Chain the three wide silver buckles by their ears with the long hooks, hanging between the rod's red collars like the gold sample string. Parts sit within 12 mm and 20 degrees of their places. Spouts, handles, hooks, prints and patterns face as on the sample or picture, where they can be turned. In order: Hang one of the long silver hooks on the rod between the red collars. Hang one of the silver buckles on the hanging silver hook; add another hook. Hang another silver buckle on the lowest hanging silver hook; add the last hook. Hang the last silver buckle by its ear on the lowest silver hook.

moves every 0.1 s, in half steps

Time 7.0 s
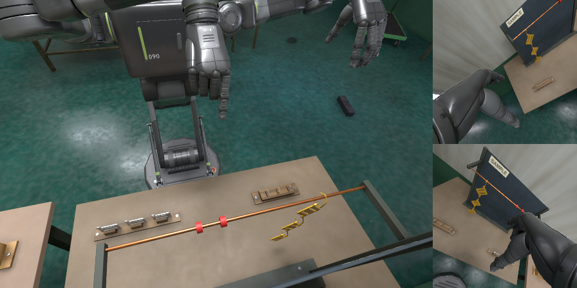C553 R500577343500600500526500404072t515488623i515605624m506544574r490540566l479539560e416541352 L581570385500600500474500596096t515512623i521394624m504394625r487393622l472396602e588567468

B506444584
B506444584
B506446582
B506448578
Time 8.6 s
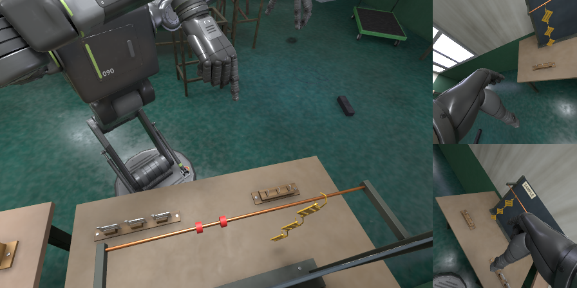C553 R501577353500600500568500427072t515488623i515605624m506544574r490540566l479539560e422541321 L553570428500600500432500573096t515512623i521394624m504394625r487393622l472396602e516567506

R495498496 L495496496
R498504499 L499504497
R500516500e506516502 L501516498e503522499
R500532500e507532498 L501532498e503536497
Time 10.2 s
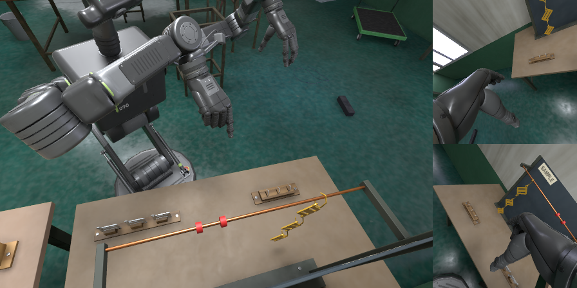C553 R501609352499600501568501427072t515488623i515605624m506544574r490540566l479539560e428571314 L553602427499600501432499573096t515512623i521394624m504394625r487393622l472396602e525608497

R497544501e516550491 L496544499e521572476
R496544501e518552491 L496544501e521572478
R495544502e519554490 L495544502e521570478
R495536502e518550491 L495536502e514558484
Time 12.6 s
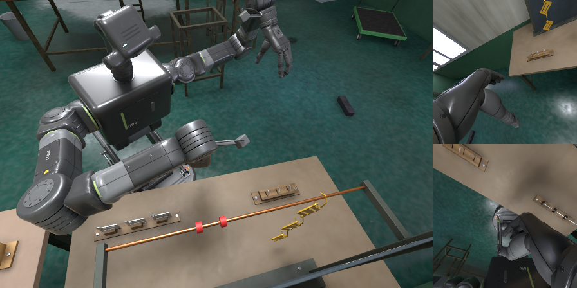C553 R492631352495537593499593463011t515528624i515565625m506543574r490540566l479539560e421607293 L553613428500600500432500573096t515512623i521394624m504394625r487393622l472396602e530627491

R504524506563542531500
R509522505563542531500t500500499i500499500
R513522507561542530500t500506498i500494498m500500499r500500499l500500499
R519522507560544528500t500501500i500499500m500500501
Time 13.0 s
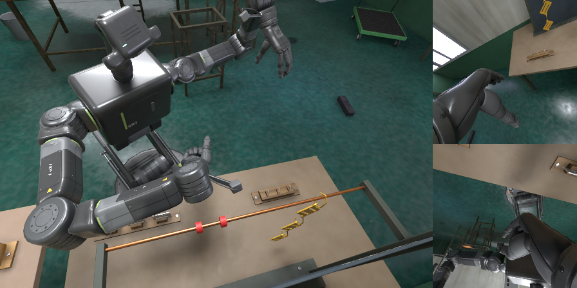C553 R495634353519498598475597507005t515532623i516560625m506543574r490540566l478539559e417622288 L553613428500600500432500573096t515512623i521394624m504394625r487393622l472396602e530627491

R523520506560544529500t500502500i500497499m501500500
R526518505561544530500t500507498i501492497m500500498r500500498l501500498
R528518504561544530500t502515495i503484494m500500497r500500497l501500497
R532518501559544531500t501513496i502488496m500500497r500500497
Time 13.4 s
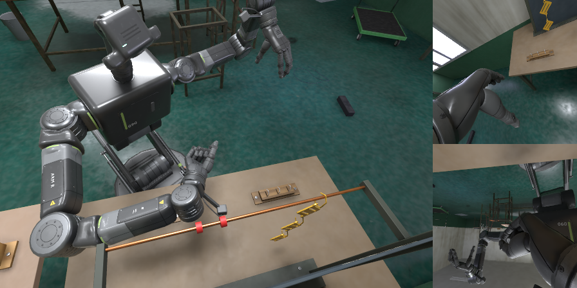C553 R502636354550468581466578552000t516540621i517551622m506543572r490540563l479539557e411638286 L553613428500600500432500573096t515512623i521394624m504394625r487393622l472396602e530627491

R535516497558544533500t501506498i501495499m500500497r500500497l501500498
R537516496558544533500t499493503i498510504m500500503r500500503l500500503
R537516496558544535500t499492503m500500502r500501503l500500502
R541514493557544537500m500500502e481552510
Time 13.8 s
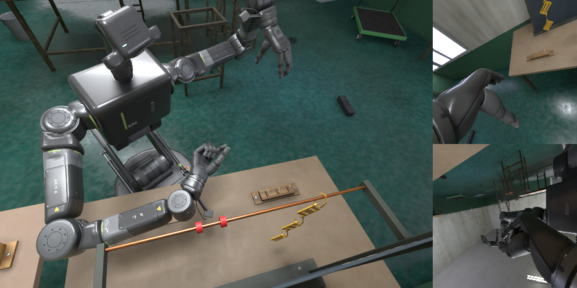C553 R511639352578459547472544585002t515534624i516559625m506543573r490540565l479539558e406651287 L553613428499600500432500573096t515512623i521394624m504394625r487393622l472396602e530627491

R541512491556544539500m500500502r500500501l500500501e489544513
R544514488556544541500t500499500i500502500e497538514
R546516489555544543500m500500501l500500501
R547514487552542544500
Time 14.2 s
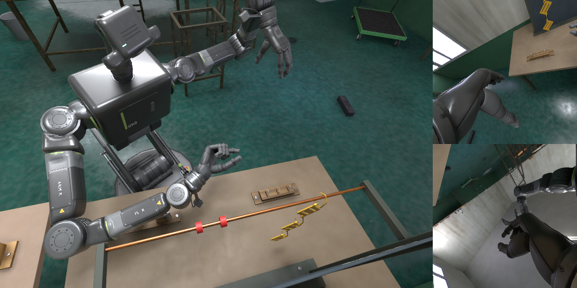C553 R521643348596473509492504600005t515532624i516561625m506543575r490540566l479539559e405658290 L553613428500600500432500573096t515512623i521394624m504394625r487393622l472396602e530627491

R548514485550540545500
R548514483549542549500
R549518481548542551500
R548516483545542552500
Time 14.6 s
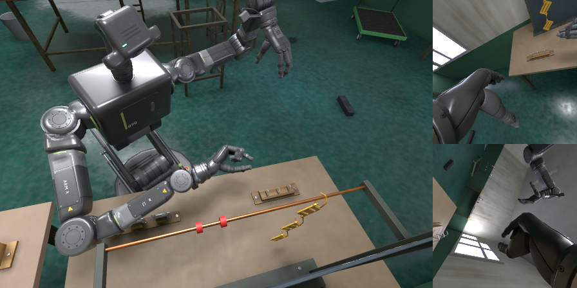C553 R531648344598507479522475594005t515532624i516561625m506544574r490540566l479539559e410658291 L553613428500600500432500573096t515512623i521394624m504394625r487393622l472396602e530627491

R547518481543542553500
R545518482540544554500
R543520481538546556500
R539522484537548558500
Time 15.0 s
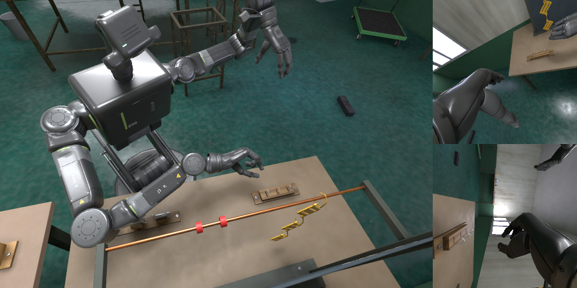C553 R538653340582543462554466577005t515532624i516561625m506544574r490540566l479539559e423650294 L553613428500600500432500573096t515512623i521394624m504394625r487393622l472396602e530627491

R536522483535548557500
R531522483536546555500
R528522480536546555500
R524524481534544554500
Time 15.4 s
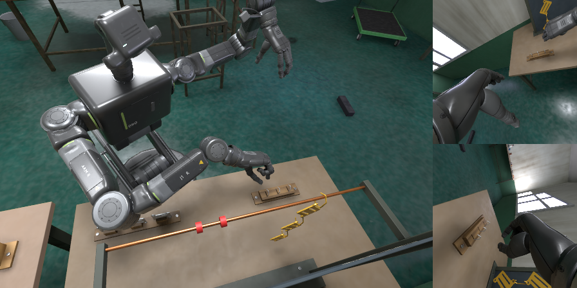C553 R544660336541581457587480545005t515532624i516561625m506544574r490540566l479539559e437641301 L553613428500600500432500573096t515512623i521394624m504394625r487393622l472396602e530627491

R521528482532540554500e566456555
R523534489525532543500e558456552
R530538494519524530500e549460549
R534544501509514516500e538470543
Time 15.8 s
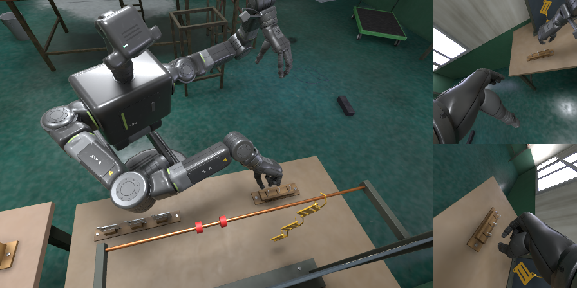C553 R548668334510594466597499525005t515532624i516561625m506544574r490540566l479539559e448633311 L553613428500600500432500573096t515512623i521394624m504394625r487393622l472396602e530627492

R534542506e531476538
R527536507e522484529
R520522505e514492522
R508512501e508498513
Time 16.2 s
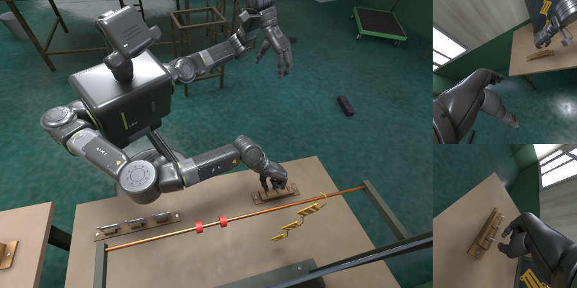C553 R554674335508594467597500523005t515532624i516561625m506544574r490540566l479539559e453630317 L553613428500600500432500573096t515512623i521394624m504394625r487393622l472396602e530627492

R502502501
hold
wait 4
R496494501
hold
